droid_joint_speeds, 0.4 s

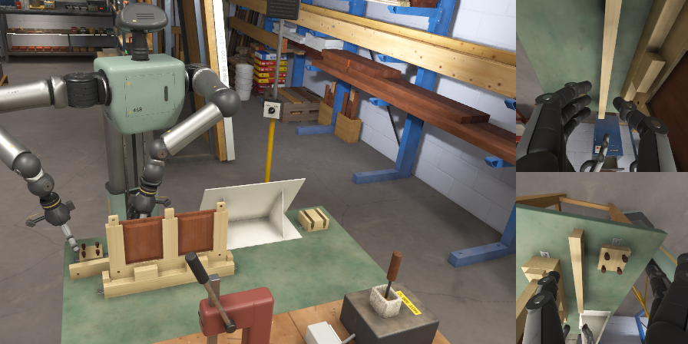R joints 89 97 -124 127 -54 -6 -65, 269 -381 132, 1 26 -96, -100 4 0, 126, tips 0 -75 145, 23 103 129, 0 74 146, -23 103 129. L joints 93 -8 -119 96 -43 0 -1, 365 -180 153, -7 -29 -95, 97 -24 1, 32, tips 0 26 145, 23 -24 147, 0 -24 147, -23 -24 147. Torso joints 934. Base. Camera 1597 -648 1033, -70 57 -44, 60 79 7

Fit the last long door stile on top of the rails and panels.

[0.00, 0.00, 0.00, 0.01, -0.01, 0.00, 0.01, 0.00, 0.000, 0.000, 0.000, 0.000, 0.000, 0.000, 0.000, 0.000, 0.000, 0.000, 0.000, 0.000, -0.45, -0.14, 0.09, -0.49, -0.16, -0.11, -0.31, 0.74, 0.000, 0.000, 0.000, 0.000, 0.000, 0.000, 0.000, 0.000, 0.000, 0.000, 0.000, 0.000, -0.002, 0.000, 0.000, 0.000]
